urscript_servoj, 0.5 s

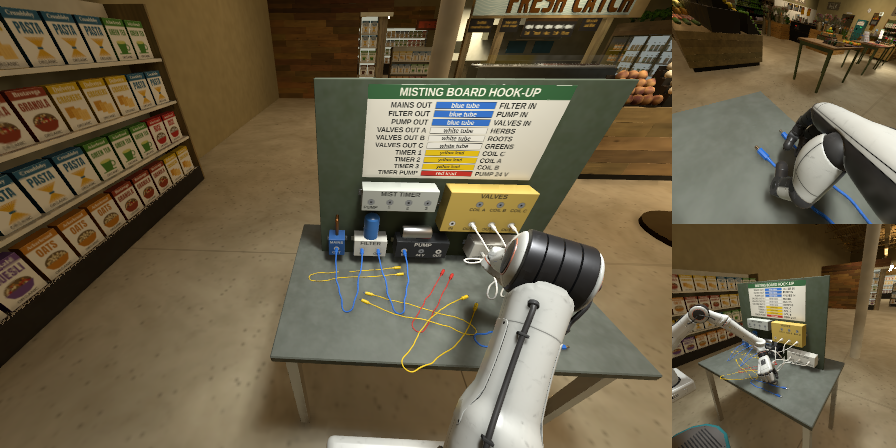R joints 32 45 90 -74 67 142, 530 -497 833, 23 -36 -90, -83 -56 1, 11, tips 24 44 154, 25 90 156, 9 62 105, -14 57 94, -30 55 85. Torso joints 502. Base. Camera 29 158 1584, 80 3 -59, 4 -100 0
servoj([0.5500, 0.7780, 1.5635, -1.2985, 1.1741, 2.4735])
rq_move(235)
set_thumb([0.024, 0.044, 0.154])
set_index([0.025, 0.090, 0.156])
set_middle([0.009, 0.062, 0.105])
set_ring([-0.014, 0.057, 0.094])
set_little([-0.030, 0.055, 0.085])
set_torso([0.502])
set_base([0.000, 0.000, 0.0000])

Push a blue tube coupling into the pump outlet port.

servoj([0.5549, 0.9044, 1.3983, -1.2947, 1.2431, 2.5048])
set_thumb([0.024, 0.043, 0.155])
set_index([0.025, 0.089, 0.156])
set_ring([-0.014, 0.058, 0.093])
